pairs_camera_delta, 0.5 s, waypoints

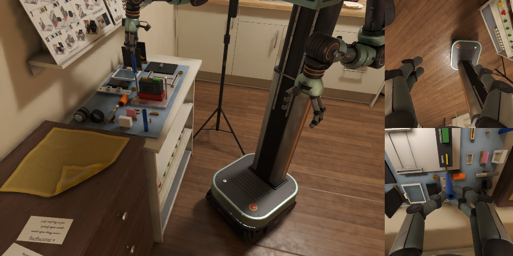R -277 -360 1252, -14 79 59, -20 56 -80, 5, tips 0 -11 145, 12 15 147, -12 7 146. L 360 -48 917, -2 77 63, -61 -51 61, 100, tips 0 60 146, 12 -58 147, -12 -58 147. Base. Camera 789, 2 -77 -63

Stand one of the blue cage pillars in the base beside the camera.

R: position x=-3 y=+9 z=+7 rotation rx=-0.3 ry=+0.7 rz=-0.8 grip=-5 thumb thumb_x=+0 thumb_y=+8 thumb_z=-3 index index_x=+0 index_y=-13 index_z=-5 | L: position x=+0 y=+0 z=+0 rotation rx=+0.0 ry=+0.0 rz=+0.0 grip=+1 thumb thumb_x=+0 thumb_y=-1 thumb_z=+0 index index_x=+0 index_y=+0 index_z=+0 middle middle_x=+0 middle_y=+0 middle_z=+0
